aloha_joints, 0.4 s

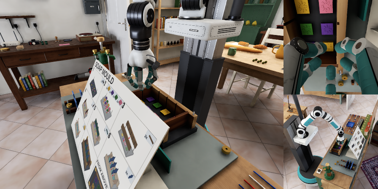R joints -26 40 107 -1 37 82, 512 215 168, -4 -3 -100, 56 -83 0, 34, tips 0 -25 147, 24 -8 147, 15 20 147, -14 20 147, -24 -8 147. Torso joints 781. Base. Camera 782 674 441, -43 -74 -52, -86 50 0
[-0.445, 0.693, 1.861, -0.013, 0.640, 1.437, 0.21, 0.000, -0.025, 0.147, 0.024, -0.008, 0.147, 0.015, 0.020, 0.147, -0.014, 0.020, 0.147, -0.024, -0.008, 0.147, 0.781, 0.000, 0.000, 0.000]

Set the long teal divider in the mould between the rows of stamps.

[-0.515, 0.843, 1.584, 0.027, 0.774, 0.967, 0.21, 0.000, -0.025, 0.147, 0.024, -0.008, 0.146, 0.015, 0.021, 0.147, -0.015, 0.021, 0.147, -0.024, -0.008, 0.147, 0.781, 0.000, 0.000, 0.000]
